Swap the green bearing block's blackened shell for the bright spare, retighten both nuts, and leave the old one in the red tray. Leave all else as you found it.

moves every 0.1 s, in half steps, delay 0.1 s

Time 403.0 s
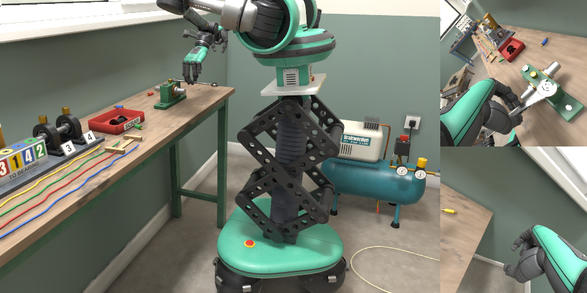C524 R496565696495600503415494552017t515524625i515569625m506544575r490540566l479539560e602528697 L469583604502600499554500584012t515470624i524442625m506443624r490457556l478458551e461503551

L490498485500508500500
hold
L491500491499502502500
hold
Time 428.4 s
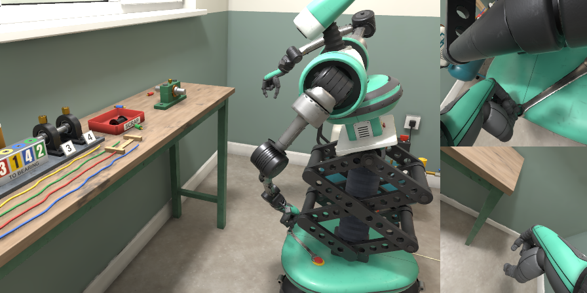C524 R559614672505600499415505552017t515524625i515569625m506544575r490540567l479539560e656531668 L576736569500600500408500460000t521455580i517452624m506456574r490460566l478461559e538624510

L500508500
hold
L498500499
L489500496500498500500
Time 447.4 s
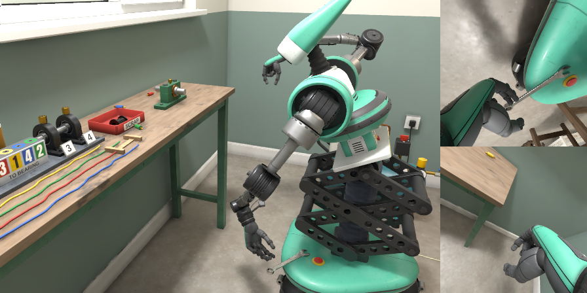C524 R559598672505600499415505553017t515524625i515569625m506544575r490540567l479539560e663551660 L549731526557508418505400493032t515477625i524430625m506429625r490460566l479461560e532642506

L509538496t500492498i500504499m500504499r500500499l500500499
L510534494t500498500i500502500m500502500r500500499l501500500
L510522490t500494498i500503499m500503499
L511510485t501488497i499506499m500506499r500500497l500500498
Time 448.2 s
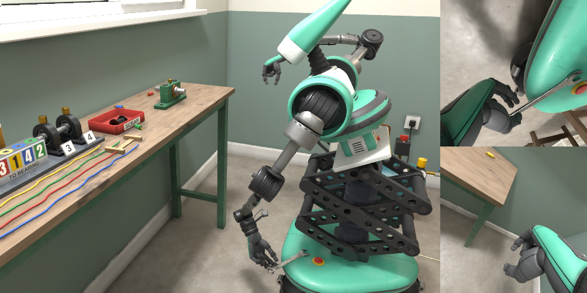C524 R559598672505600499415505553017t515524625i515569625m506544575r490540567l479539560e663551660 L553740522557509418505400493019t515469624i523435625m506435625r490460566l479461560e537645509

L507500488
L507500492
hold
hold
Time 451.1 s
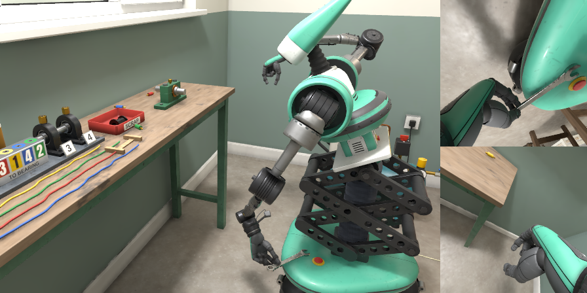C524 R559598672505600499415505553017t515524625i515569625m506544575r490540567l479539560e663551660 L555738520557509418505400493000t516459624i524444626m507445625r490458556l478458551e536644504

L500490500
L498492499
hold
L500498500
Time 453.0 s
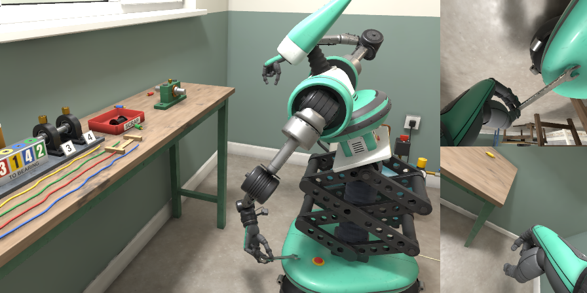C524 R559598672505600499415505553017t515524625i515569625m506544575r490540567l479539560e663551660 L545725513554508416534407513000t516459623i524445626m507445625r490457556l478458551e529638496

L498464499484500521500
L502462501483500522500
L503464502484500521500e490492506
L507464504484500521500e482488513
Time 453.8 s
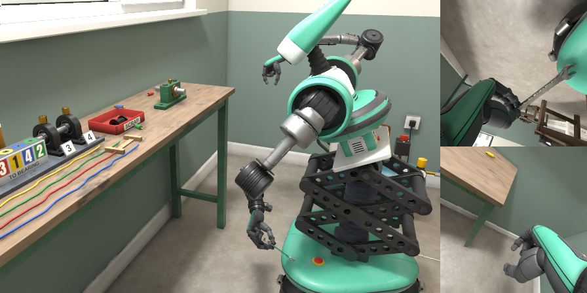C524 R559598672505600499415505553017t515524625i515569625m506544575r490540567l479539560e663551660 L547711514552507415561427532000t516459624i524444626m507446625r490457556l478458551e524635498

L520470513486500522500e468476558
L518474512487500520500e476480555
L515478511487500516500e482484549
L509484508490500510500e489488535
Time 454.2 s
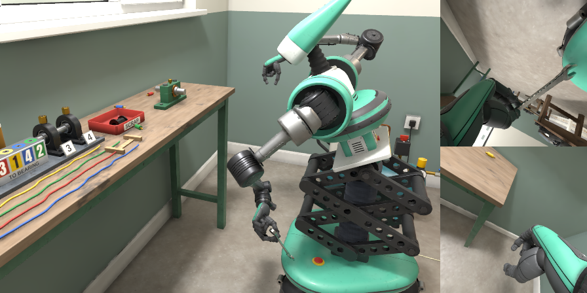C524 R559598672505600499415505553017t515524625i515569625m506544575r490540567l479539560e663551660 L551705517551506414571441538000t515459623i523444626m503446625r490457556l478458551e518630509

L506490506494500506500e494492522
L503494502
hold
Li497518492
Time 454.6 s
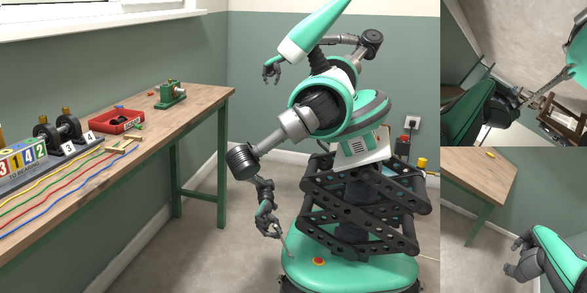C524 R559598672505600499415505553017t515524625i515569625m506544575r490540567l479539560e663551660 L552703518551505414574447541000t515459623i523444626m503446625r490457556l478458551e516628514

hold
hold
Li491513494
hold
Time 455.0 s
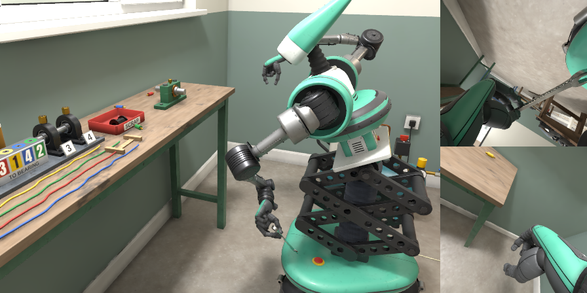C524 R559598672505600499415505553017t515524625i515569625m506544575r490540567l479539560e663551660 L552702518551504414574447541000t514460624i529448625m503445625r490457556l478458551e516628514

L498502499501500498500
L495506497503500495500i496517492
L492512493508500491500
L487518490511500485500
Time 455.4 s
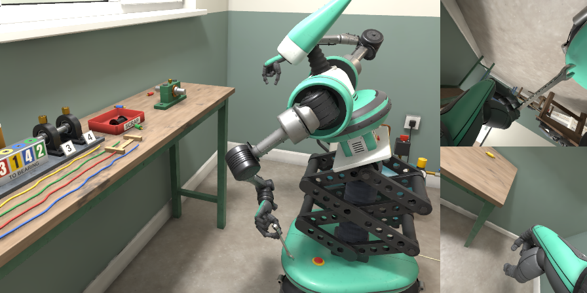C524 R559598672505600499415505553017t515524625i515569625m506544575r490540567l479539560e663551660 L552703517551504414573445540000t514459624i521444626m503446625r490457556l478458551e516628514

L484522488512500482500i501519491
L482526488515500481500
L482528488516500479500
L485532489517500478500
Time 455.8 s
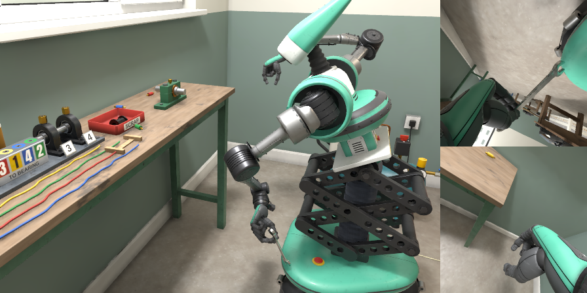C524 R559598672505600499415505553017t515524625i515569625m506544575r490540567l479539560e663551660 L548707515551505414566434535000t513460624i516444625m503447624r490457556l478458551e515627510

L491536492517498478500
L491534492516500479500t503471486i503519491m502511494
L491534495516500479500
L497534498516500479500e502504497
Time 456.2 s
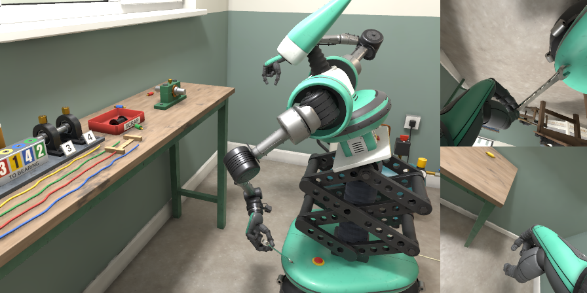C524 R558598672505600499415505553017t515524625i515569625m506544575r490540567l479539560e663551660 L545714513552506415554420527000t513460624i519445625m504447624r490457556l478458551e515627507

L498534499516500479500i495514494e504504497
L500534500516500479500i494511495m498514493
L503534502516498479500
L507534504516498479500t504471486i497516493
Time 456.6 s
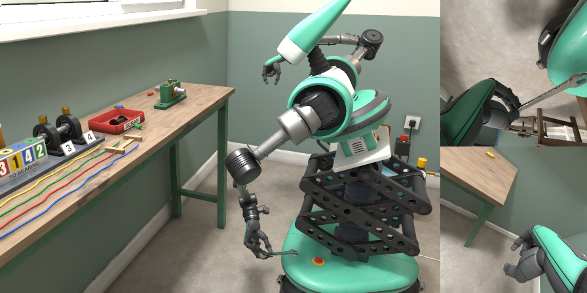C524 R559598672505600499415505553017t515524625i515569625m506544575r490540567l479539560e663551660 L545722513553508416541410518000t512460624i523446625m506445625r490457556l478458551e517628506

L512532507513500480500
L515530511512500482500
L516528512514500483500
L516528512514500483500
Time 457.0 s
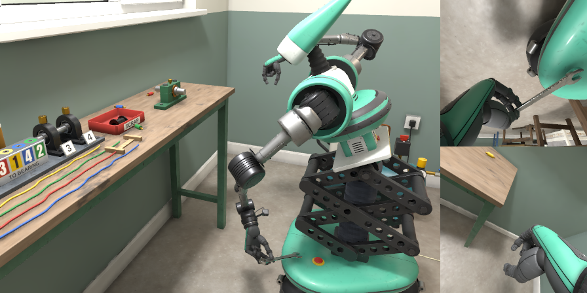C524 R559598672505600499415505553017t515524625i515569625m506544575r490540567l479539560e663551660 L547730514555508417525404507000t513460624i525446625m504446625r490457556l478458551e521633507

L520526513515500481500
L522524514513500480500
L520520513512500482500
L518518512511500485500
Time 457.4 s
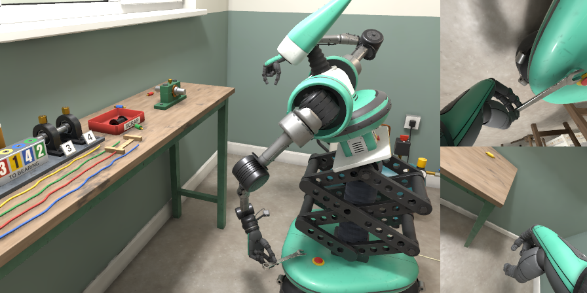C524 R559598672505600499415505553017t515524625i515569625m506544575r490540567l479539560e663551660 L551735517556508417513401499000t513460624i525446625m504446625r490457556l478458551e524636509

L513516510508500491500t505471486i494517492m501514492
L509514505506500494500
L503508502
L502504501
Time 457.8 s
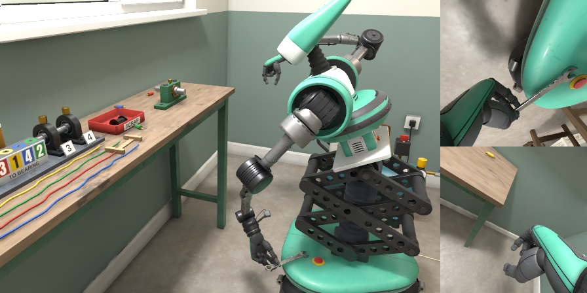C524 R559598672505600499415505553017t515524625i515569625m506544575r490540567l479539560e663551660 L554739519556509418505400493000t511460624i520445625m501446625r490457556l478458551e527639511

hold
hold
hold
L502500501
L503502502497498501500
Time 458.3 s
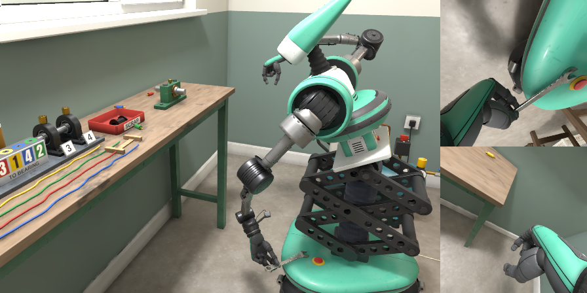C524 R559598672505600499415505553017t515524625i515569625m506544575r490540567l479539560e663551660 L554739519556509418505400492000t511460624i519445625m501446625r490457556l478458551e527639511

L505506503
L505506503
hold
hold
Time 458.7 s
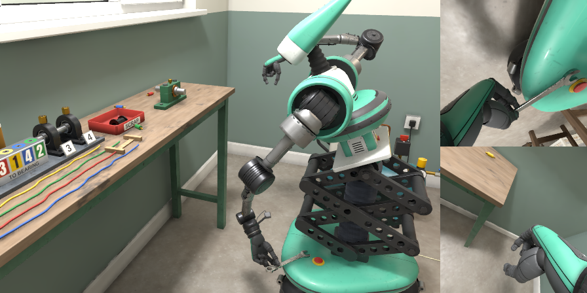C524 R559598672505600499415505553017t515524625i515569625m506544575r490540567l479539560e663551660 L555740520557508418505400494000t511460624i519446625m501446625r490457556l478458551e528640512

L500500500
Lm504515492
hold
Lm502514492
Lt504477490i500514493m498509495
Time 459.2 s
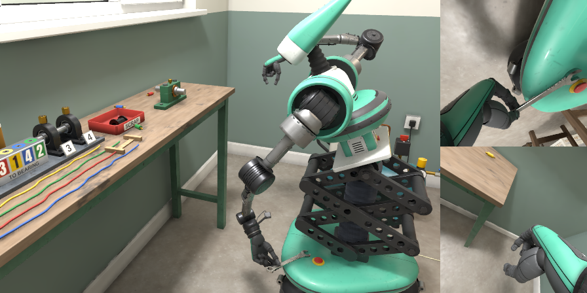C524 R559598672505600499415505553017t515524625i515569625m506544575r490540567l479539560e663551660 L555740520557508418505400494000t513460624i520446625m508446625r490457556l478458551e528640512

Lt501492497i500504498m499503498
Lt500501500i500499500m500499500
Li500499500m500499500
Lt500502500i499499500m499499500
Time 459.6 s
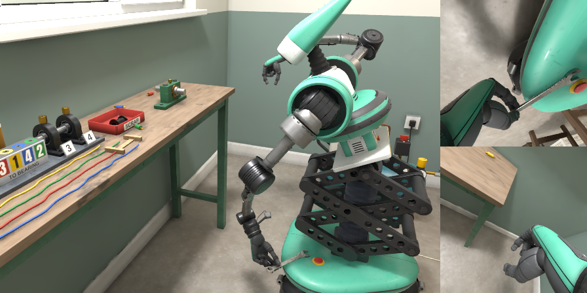C524 R559598672505600499415505553017t515524625i515569625m506544575r490540567l479539560e663551660 L555740520557508418505400494002t512462624i520444625m506444625r490457556l478458551e529640512

Lt500502500i499498500m500498500
Lt501506500i500495500m500495500r500501501l500501501
Lt502506500i501493500m500494500r500500503
Li503496500r500502506l500501504
Lt502502500i504499500m500499500r500501503
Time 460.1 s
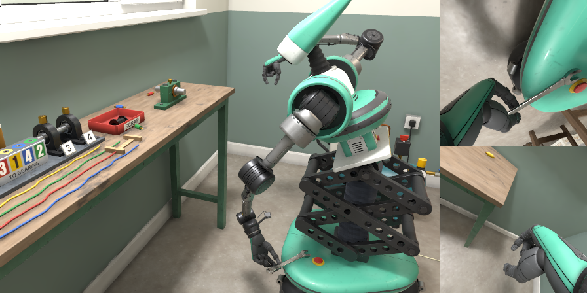C524 R559598672505600499415505553017t515524625i515569625m506544575r490540567l479539560e663551660 L555740520557508418505400494013t513467624i519439625m506439625r490458557l478459551e528640512

Lr500503504l501501506
Lr500502504
Ll501501504
Lr500500502
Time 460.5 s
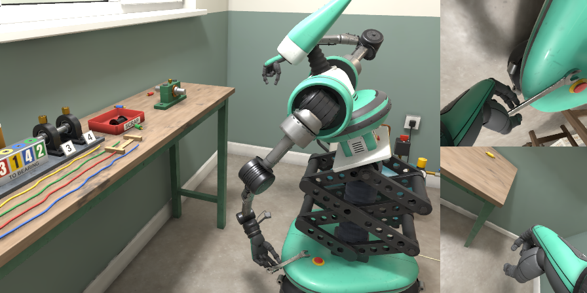C524 R559598672505600499415505553017t515524625i515569625m506544575r490540567l479539560e663551660 L555740520557508418505400494016t515469624i523438625m506438625r490461563l479460557e528640512

Lr500499501
Lr500499501
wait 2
L502500497500502500500
L505500496500504500500
L505500496
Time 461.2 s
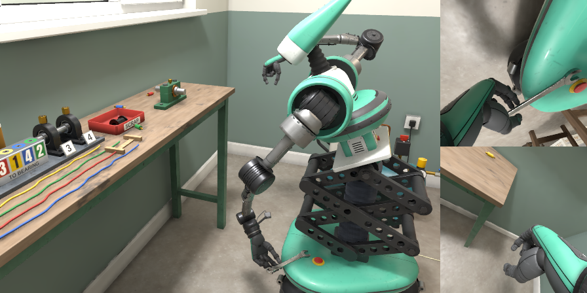C524 R559598672505600499415505553017t515524625i515569625m506544575r490540567l479539560e663551660 L555740519557508418505400494016t515469624i523438625m506438625r490460566l479461559e528640512

L501500498
hold
hold
hold
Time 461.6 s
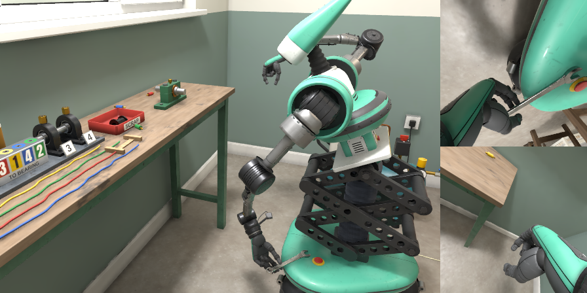C524 R559598672505600499415505553017t515524625i515569625m506544575r490540567l479539560e663551660 L556741519556508417505400494016t515469624i523438625m506438625r490460566l479461559e529640512

Lt500497500i500504500m500505500
hold
Lt500497501i500505500m500505500
Lt500497501i500505500m500501500
Lt500496500i500505500
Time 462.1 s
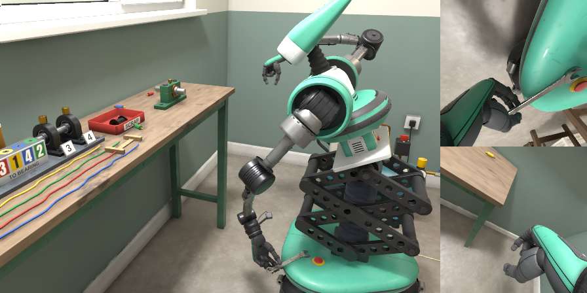C524 R559598672505600499415505553017t515524625i515569625m506544575r490540567l479539560e663551660 L556741519556508417505400494008t515466625i523443626m506442626r490460566l479461559e529640512

Lt500494500i500500499m500499500
Lt500494500i500499500
Lt500495500
Lt501494498i499505499m500504499
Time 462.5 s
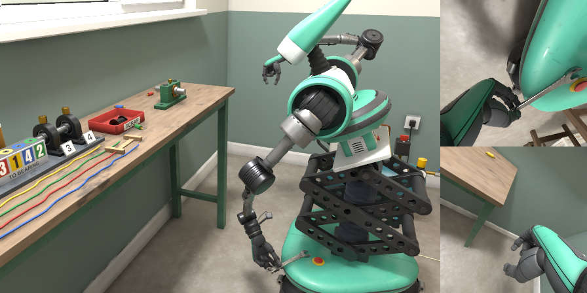C524 R559598672505600499415505553017t515524625i515569625m506544575r490540567l479539560e663551660 L556741519556508417505400494004t515460625i524442626m506441626r490460566l479461559e529640512

Lt502484492i498512495m500510495r500500498l500500498
Lt503473486i497517493m499515492r500500497
Lt504471485i497517493m499515492r500500497l501500497
Lr500500497
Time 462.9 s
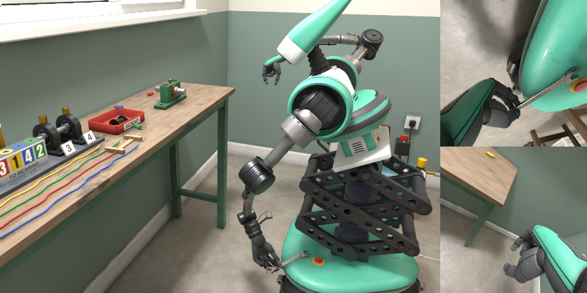C524 R559598672505600499415505553017t515524625i515569625m506544575r490540567l479539560e663551660 L556741519556508417505400494000t515458624i524444625m506444625r490460563l479461557e529640512

Lr500500497l501499497
Lm499513493r500500497
Lr500500497l500500498
Lr500499497l500500498
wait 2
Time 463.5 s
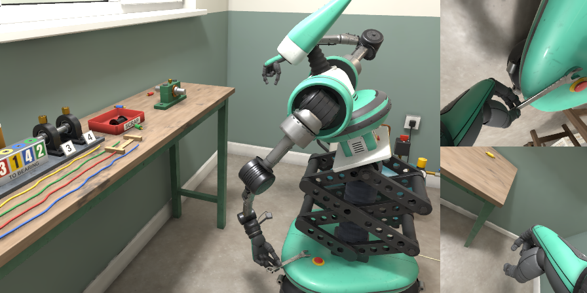C524 R559598672505600499415505553017t515524625i515569625m506544575r490540567l479539560e663551660 L556741519556508417505400494000t516459624i525444625m507444625r490460558l479460553e529640512

L500496500r500499498l500499499
L498494499499500502500
L497490498498500503500
L495484497495500504500r499499499l500499499
L492476493493500505500
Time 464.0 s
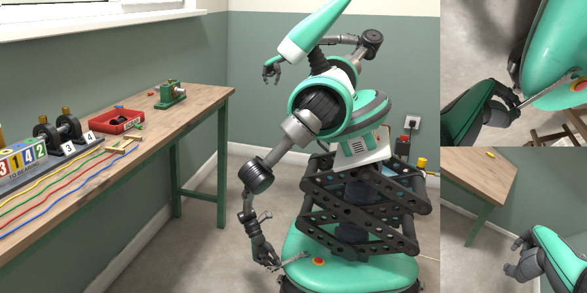C524 R559598672505600499415505553017t515524625i515569625m506544575r490540567l479539560e663551660 L555740519556508417506400494000t516459624i525444625m507444625r490458556l478459552e528639512

L491472492490500506500
L487470490486500508500
L485468489485500510500
L484466488485500510500
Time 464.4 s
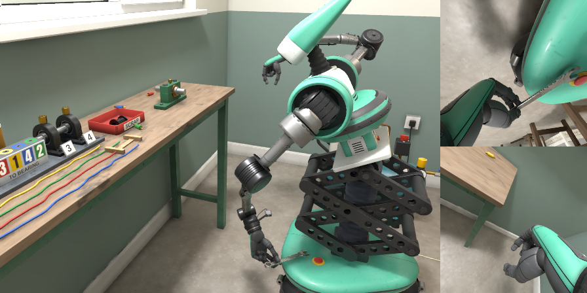C524 R559598672505600499415505553017t515524625i515569625m506544575r490540567l479539560e663551660 L553734517555505417512401502000t516458624i525444626m507444625r490458556l478458551e525637510

L483466490484500512500
L485464489483498514500
L485464489484498516500i495517492m498513494r500499500
L487464490485500519500
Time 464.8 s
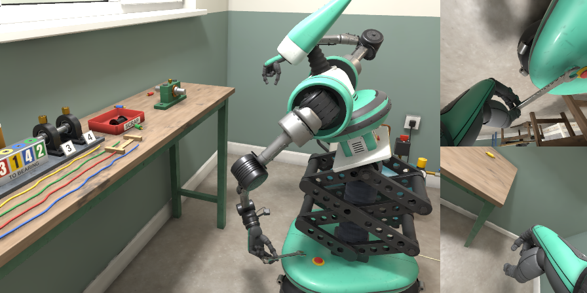C524 R559598672505600499415505553017t515524625i515569625m506544575r490540567l479539560e663551660 L550727515556501417521403513000t516458624i525444626m507444624r490458556l478458551e521634508

L488464493485502519500
L491462495484500521500
L495464497485500523500e485482503
L501464498485500523500
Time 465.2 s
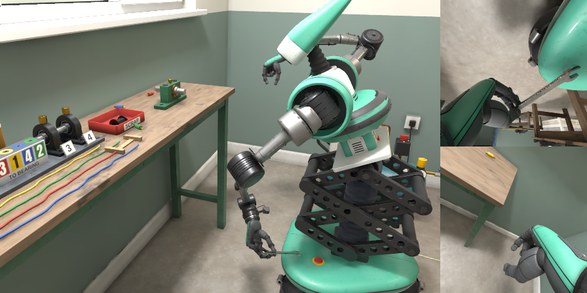C524 R559598672505600499415505553017t515524625i515569625m506544575r490540567l479539560e663551660 L547719513556500417535409523000t516459624i525444625m507444625r490457556l478458551e518630506

L503464502483500522500
L505468503484500521500
L506472506487500520500
L505480503490500513500
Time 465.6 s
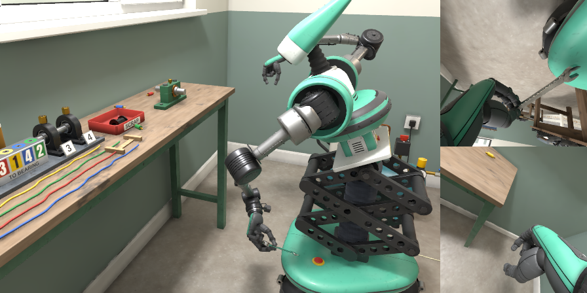C524 R559598672505600499415505553017t515524625i515569625m506544575r490540567l479539560e663551660 L548712513556500417550420533000t516459624i525444625m507444625r490457556l478458551e516628507

L503488502493500508500
hold
hold
hold
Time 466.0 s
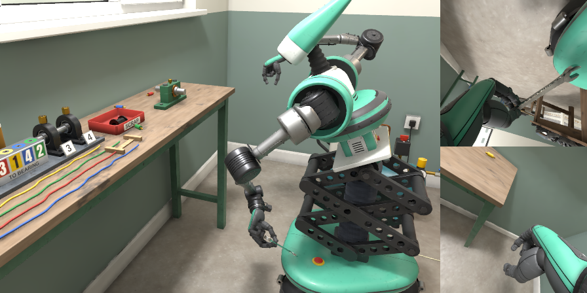C524 R559598672505600499415505553017t515524625i515569625m506544575r490540567l479539560e663551660 L548709514556500417556426537000t516459624i525444625m507444625r490457556l478458551e516628508

L496496495500502500500
L490492490499502502500
L479488479497504505500
L469482469496506507500
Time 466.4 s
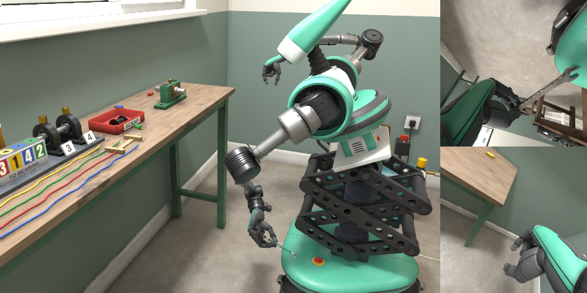C524 R559598672505600499415505553017t515524625i515569625m506544575r490540567l479539560e663551660 L547709513555500417556426537000t516459624i525444625m507444625r490457556l478458551e516627507

L457476458493508508500
L449472451492510509500e481466473
L443470445492512514500e480462470
L442468444492512514500e482462467
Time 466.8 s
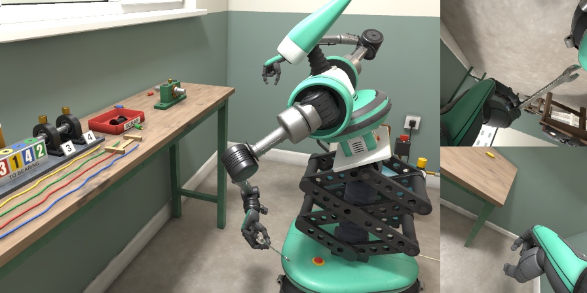C524 R559598672505600499415505553017t515524625i515569625m506544575r490540567l479539560e663551660 L539704505551500414563431537000t516459624i525444625m507444625r490457556l478458551e513622502

L443468443492514514500e486464467
L444468444494518515500e488464468
L444470444494522515500e492464470
L444472444493524517500i495518492m499512494e492466473
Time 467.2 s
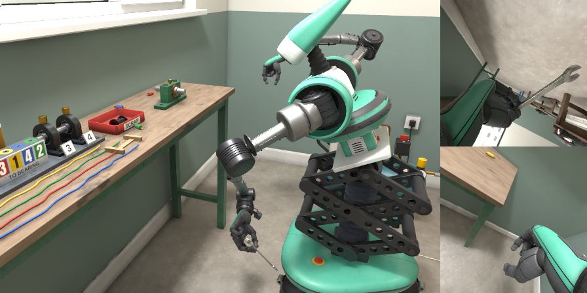C524 R559598672505600499415505553017t515524625i515569625m506544575r490540567l479539560e663551660 L526698492541501409573441533000t516459624i525444625m507444625r490457556l478458551e509614495

L444472444495524518500e495466472
L447472443495524518500e496466470
L451470445495526518500t504471485i491514493m497514492e502468464
L456470448497528517500e511476451
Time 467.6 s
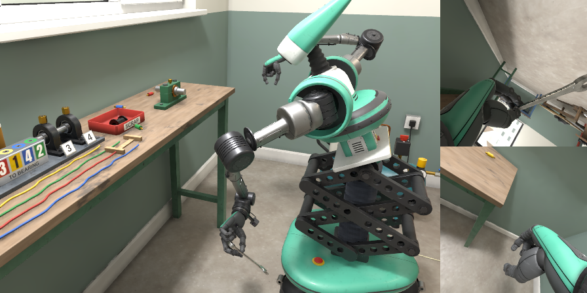C524 R559598672505600499415505553017t515524625i515569625m506544575r490540567l479539560e663551660 L513692480525501403585452521000t516459624i529447624m508443626r490457556l478458551e508606489

L461468451499528518500e522480437
L467466452499526518500i494517491m499513493e529482432
L471466454499528518500e536482431
L475464454499528518500e544480430
